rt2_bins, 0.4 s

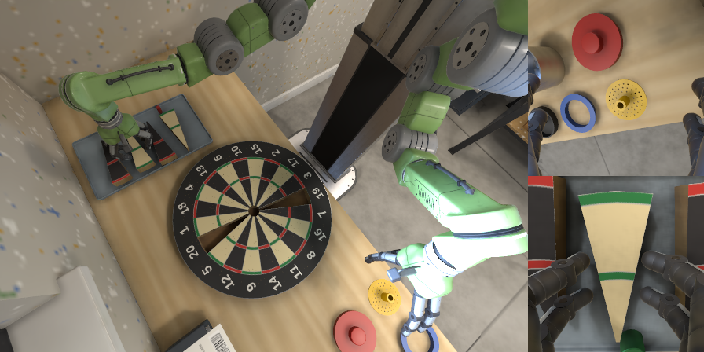R 647 -294 34, 0 0 -100, 100 -9 0, 44, tips 18 -30 147, 18 30 146, -18 30 146, -18 -30 146. L 375 428 170, 30 24 -92, -42 -83 -35, 126, tips 18 74 147, 18 -74 147, -18 -74 147, -18 74 147. Base. Camera 600 197 741, -27 -24 -93, -78 62 7

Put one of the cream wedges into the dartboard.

0 128 128 128 128 128 128 221 128 131 127 128 124 127 128 124 127 128 132 127 128 128 128 128 128 128 0 128 128 128 128 128 128 128 128 128 128 128 128 128 128 128
